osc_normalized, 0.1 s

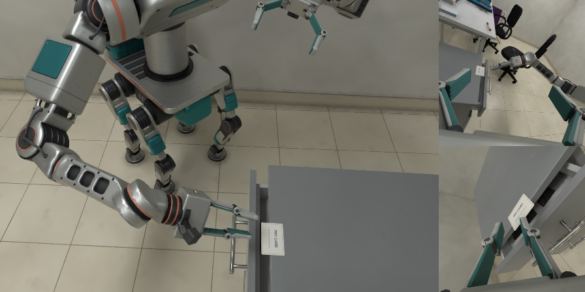R 781 -301 164, 48 72 -49, 28 -66 -70, 34. L 571 6 434, 42 -86 -29, -82 -50 28, 144. Camera 1079 -640 919, -51 44 -73, 65 76 0

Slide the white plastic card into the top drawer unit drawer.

[-0.008, -0.012, -0.018, 0.095, 0.032, -0.052, 0.53, 0.000, 0.000, 0.000, 0.000, 0.000, 0.000, -1.00]
